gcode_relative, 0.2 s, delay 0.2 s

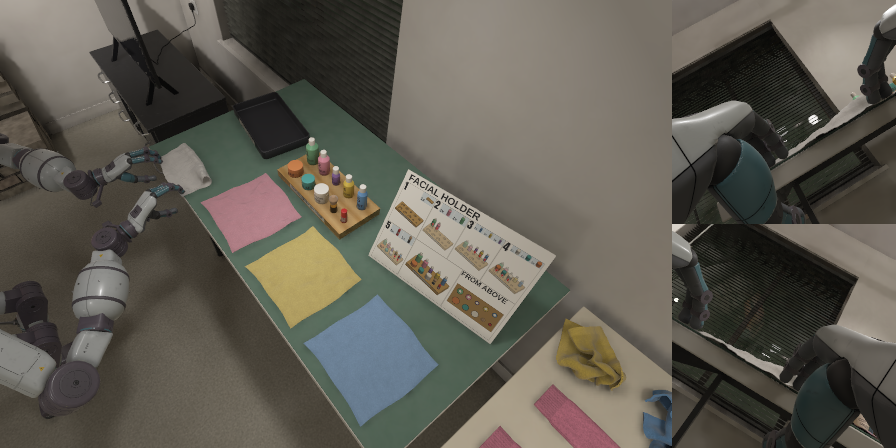R 766 -92 -22, 84 14 -53, 52 10 85, 67, tips 21 14 153, 30 102 155, 5 102 155. L 769 101 -22, 84 -14 -53, -52 9 -85, 66, tips 21 -15 153, 30 -102 155, 6 -102 155. Base. Camera 664 -1179 1054, 36 48 -80, 79 -61 -1

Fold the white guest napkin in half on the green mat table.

T1 G91 G1 X3.9 Y-0.6 Z3.3 A-1.1 B-0.3 C0.0 S64.9
T1 M100 (index) -1.0 -0.6 -1.0
T1 M100 (middle) 1.1 -1.1 -0.9
T2 G91 G1 X3.2 Y0.0 Z2.6 A1.1 B0.1 C0.0 S65.5
